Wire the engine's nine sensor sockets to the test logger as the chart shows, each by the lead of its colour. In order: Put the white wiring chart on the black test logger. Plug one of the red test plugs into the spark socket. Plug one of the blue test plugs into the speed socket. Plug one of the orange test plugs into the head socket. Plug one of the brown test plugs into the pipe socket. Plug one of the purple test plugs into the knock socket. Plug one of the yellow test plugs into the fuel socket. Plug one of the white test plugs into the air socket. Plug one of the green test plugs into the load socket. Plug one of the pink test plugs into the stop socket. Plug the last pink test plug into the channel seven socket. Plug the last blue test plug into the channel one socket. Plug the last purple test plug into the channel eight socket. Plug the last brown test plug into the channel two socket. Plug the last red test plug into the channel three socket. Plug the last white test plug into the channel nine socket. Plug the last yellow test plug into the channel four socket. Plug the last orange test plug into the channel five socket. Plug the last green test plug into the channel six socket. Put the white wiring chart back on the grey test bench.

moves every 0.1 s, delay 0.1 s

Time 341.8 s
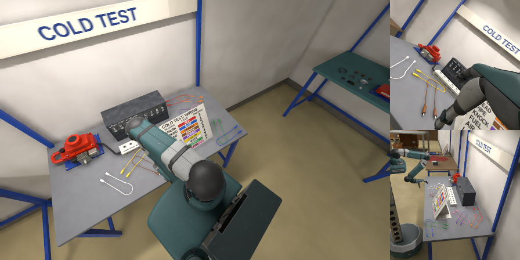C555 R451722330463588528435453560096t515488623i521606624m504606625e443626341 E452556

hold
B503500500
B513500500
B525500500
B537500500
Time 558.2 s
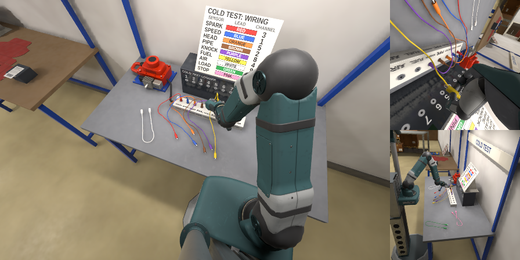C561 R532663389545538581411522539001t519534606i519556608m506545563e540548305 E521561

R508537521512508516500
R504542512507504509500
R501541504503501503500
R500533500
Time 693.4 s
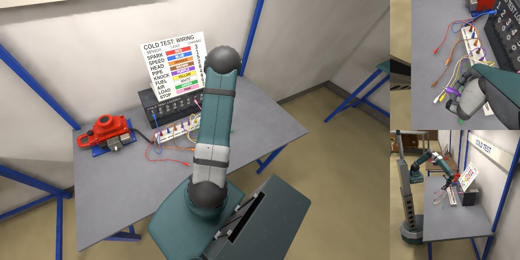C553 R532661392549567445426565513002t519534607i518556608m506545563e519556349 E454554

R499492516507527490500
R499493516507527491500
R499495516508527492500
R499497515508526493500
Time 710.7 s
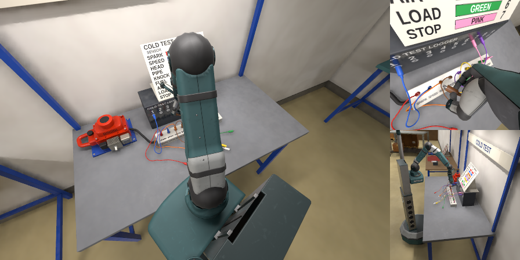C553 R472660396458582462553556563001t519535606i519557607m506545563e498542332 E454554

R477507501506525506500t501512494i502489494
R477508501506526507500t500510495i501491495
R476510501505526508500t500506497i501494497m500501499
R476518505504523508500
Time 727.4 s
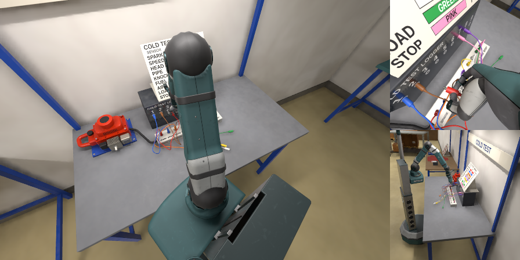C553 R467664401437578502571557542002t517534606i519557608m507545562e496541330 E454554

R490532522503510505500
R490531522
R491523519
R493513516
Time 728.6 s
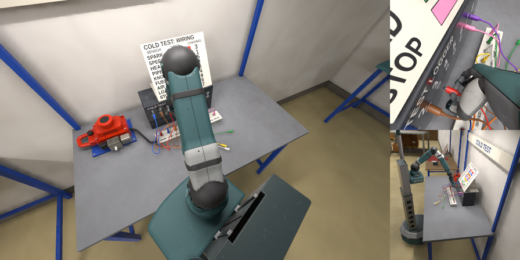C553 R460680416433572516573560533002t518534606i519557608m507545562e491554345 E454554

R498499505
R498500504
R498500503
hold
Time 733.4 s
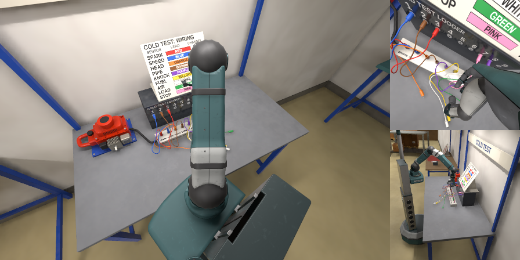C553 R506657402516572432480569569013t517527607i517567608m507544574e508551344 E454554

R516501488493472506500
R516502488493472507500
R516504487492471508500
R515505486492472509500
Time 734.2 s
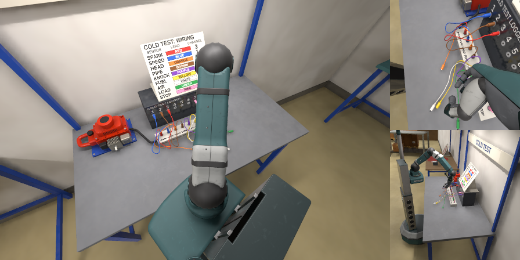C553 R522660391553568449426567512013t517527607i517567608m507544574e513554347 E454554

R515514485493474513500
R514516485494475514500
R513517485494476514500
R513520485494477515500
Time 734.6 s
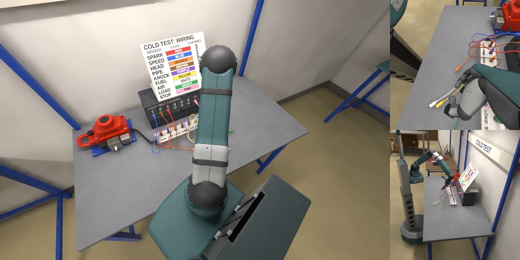C553 R528666386557573461418553480013t517527607i517567608m507544574e516556349 E454554

R514523485495477516500
R514524485496478517500
R514525484496479518500
R514527484496480519500
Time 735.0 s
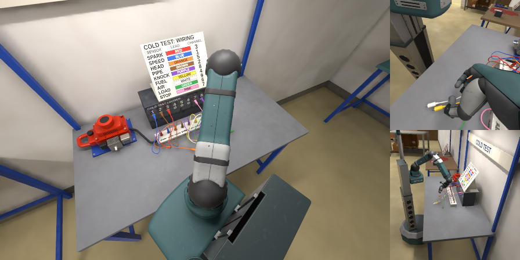C553 R535676379547584475422528444013t517527607i517567608m507544574e521560352 E454554

R514529484496481520500
R511531488498485516500
R507532492499490512500
R503529496500494506500
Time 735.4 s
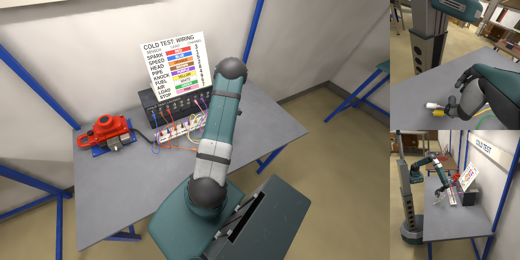C553 R540689373529594481435505424013t517527607i517567608m507544574e528569356 E454554

R500522499500498502500
R499512500
hold
hold
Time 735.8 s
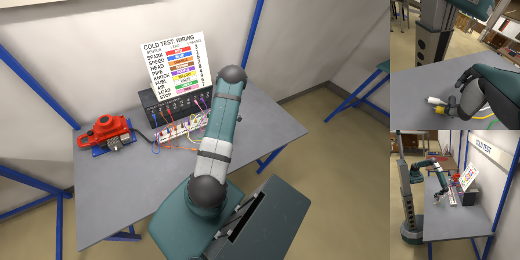C553 R541699372524595482439500421013t517527607i517567608m507544574e530576359 E454554

hold
R506504499500502500500
R511508499500504500500
R515512498500505500500
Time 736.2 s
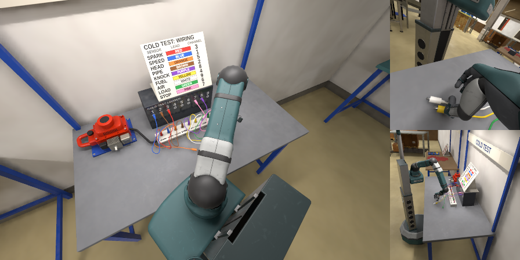C553 R543700372524595481438500422013t517527607i517567608m507544574e531576360 E454554

R516514498500505500500
R514516498500504500500
R511517499501503500500
R506516500500502499500
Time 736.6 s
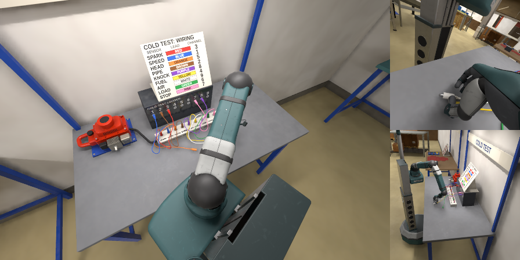C553 R549707371523595480433500426013t517527607i517567608m507544574e536582360 E454554

R501513500500501499500
R499508500
hold
hold
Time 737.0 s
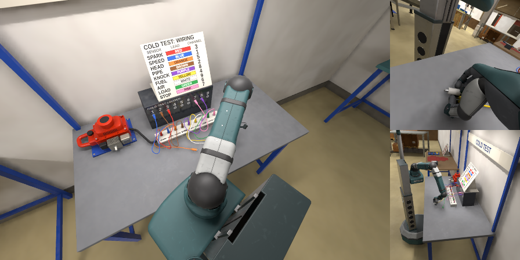C553 R550711371523595479431501427013t517527606i517567608m507544574e538587361 E454554

hold
Rt501505500i501495500
hold
Ri500495500
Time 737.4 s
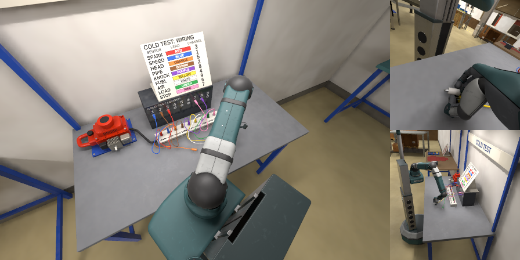C553 R550711371523595480431501427010t518529607i518564608m507544574e538586361 E454554

Rt500502500i501495500
Ri500495500
Rt499498500i500499500
Rt500504497i501495497m500500499
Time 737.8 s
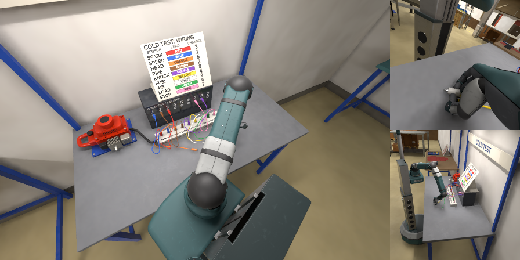C553 R550711371523595480431501427005t518532607i518560608m507544574e538586361 E454554

Rt501511494i502490494m500500497
Rt502516492i503486492
R500499500t501510495i502491495m500500497
R500498500t500508497i501493498m500500497
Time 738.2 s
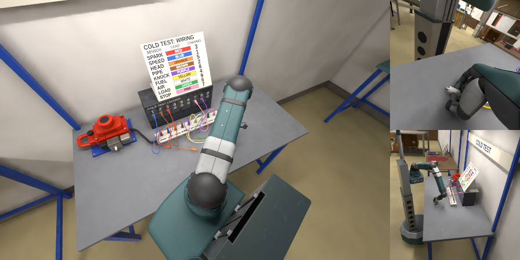C553 R550711371523595480431501427002t518534605i519557606m507544571e538587361 E454554

R500496500t500506498i501494499m500500497
R500494500i501494498m500500497
R500491500t500506497m500500497
R500488500
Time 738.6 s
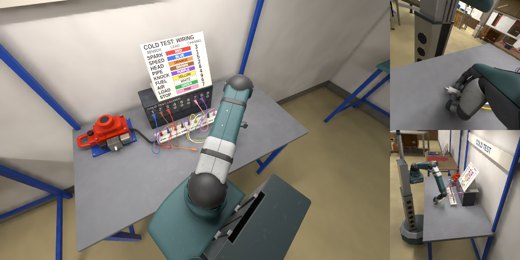C553 R550709371523595480431501427002t518534606i519558608m507544568e538585361 E454554

R500487499m500500497
R500487499
hold
R500497500m500501498
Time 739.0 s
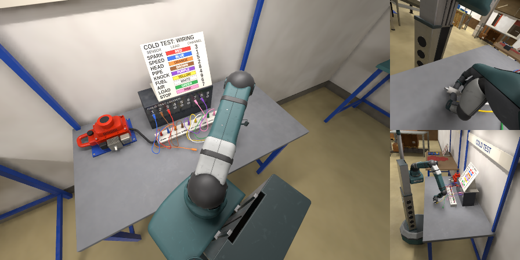C553 R550704371523595480431501427002t518534606i519558608m507544564e537581359 E454554

hold
hold
R500491500
R500481500
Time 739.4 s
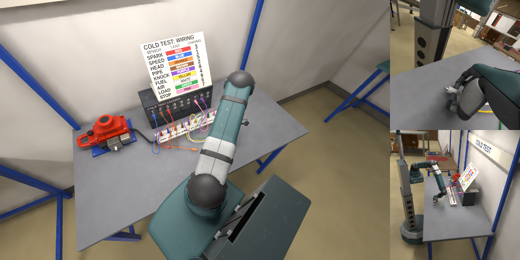C553 R550703371523595480431501427002t518534606i519558608m507545563e537580359 E454554

R500471502500503497500
R499465506500506494500
R498463511500511489500t501507496i501492495
R497465515501516484500t501509495i501491494
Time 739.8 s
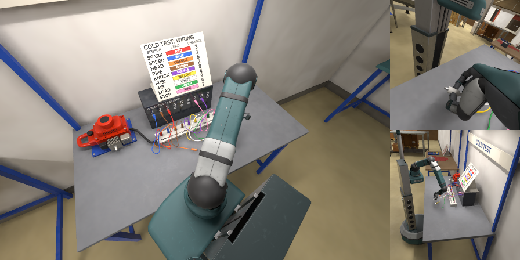C553 R549690373528594479427506431002t518534606i519558608m507545563e535572356 E454554

R497469517501519482500t501511495i502490494
R497472517501520483500t501512494i502488494
R498473517502521484500t501514493i502487493
R498475517503521484500t500510495i501490495
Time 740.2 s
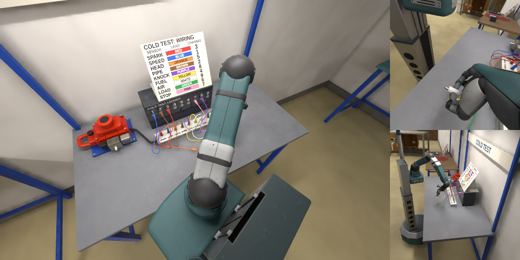C553 R549677379543585470415527454002t519534606i518557607m507545563e531564352 E454554

R498477517503522485500t500508496i501493496m500501499
R498479517503522486500t501506497i499494497
R498482517503522487500
R498484517503523487500
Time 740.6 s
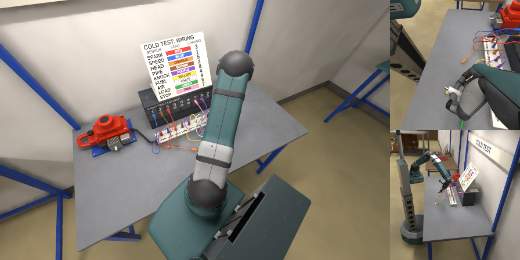C553 R548667386550576458414548484003t519534606i519557608m507546562e528559349 E454554

R498486517504524488500m500500501
R498488517504524488500
R498490517504525489500
R498492517505525489500
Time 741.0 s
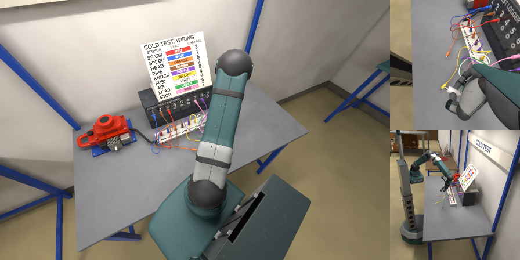C553 R546661393546570445424563517003t519534606i519557608m507546563e527558349 E454554

R498493517505525490500
R498494517505526491500
R498496517505526491500
R498498517506526492500t500507496i501493496
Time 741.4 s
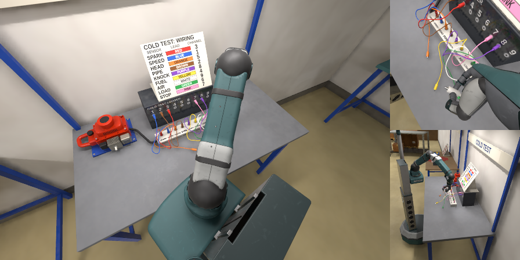C553 R545658400534568435443570543003t519534606i519557608m507546563e526558349 E454554

R498499516506526493500t500506497i501494496
R498499515506526493500t500507497i501493496
R498500515506527494500t501509496i502491495
R497500516506527495500t501510494i502490494
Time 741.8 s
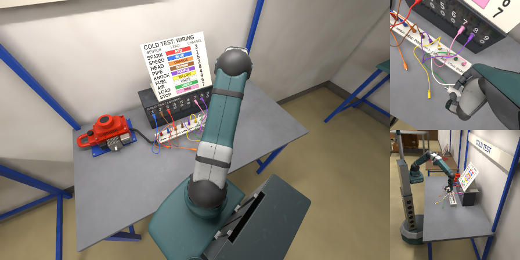C553 R543657407513572431477570568003t519534606i518557607m507546563e526558349 E454554

R497501516506527495500t501512493i503488493
R497501515507527496500t501514492i503487492
R497501514507527497500t501515492i503486491
R496501514507527497500
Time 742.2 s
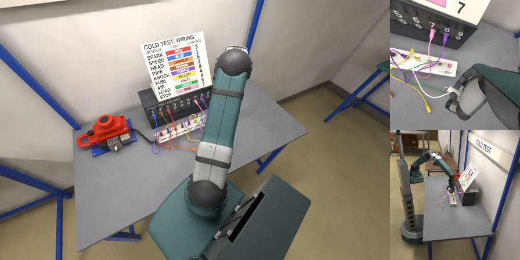C553 R541658414490577437511563577002t519534606i518557607m507546563e526558349 E454554

R496502514507526498500t501516492i503484491
R495503514508526499500
R495504514508526500500
R495505513508526500500
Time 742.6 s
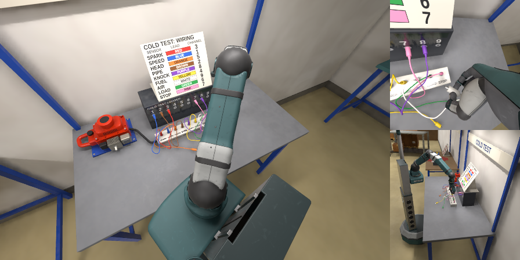C553 R538659421470584454542555572002t519534606i519557608m507546563e525557348 E454554

R494505513508526501500
R494506513508526502500
R493506513508526503500
R493507513508525503500
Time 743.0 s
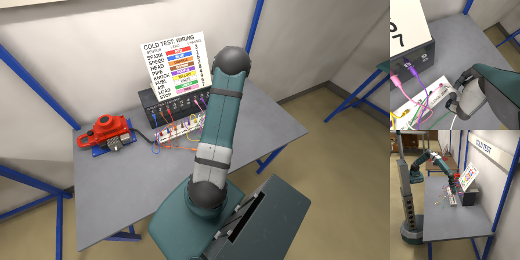C553 R535662428455587478566549557002t519534606i519557608m507546563e524556347 E454554

R492509514509525504500
R492512514509525505500
R490519517508522505500
R489528521507517505500
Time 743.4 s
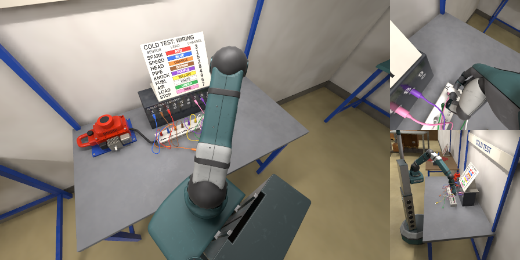C553 R532665434447585504579548538002t519534606i519557608m507546563e523556348 E454554

R489532522
R490531521502501501500
R491522519501498500500
R492512516
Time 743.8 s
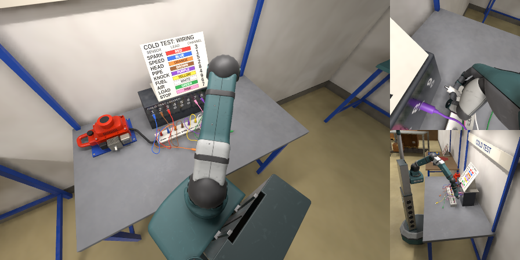C553 R527678444445582517582549529002t519535606i519557608m507546563e521566355 E454554

R495505509t501515492i502486491
Rt501513493i502487492
Rt501511494i502489493m500500499
R500499500t500507497i501493496
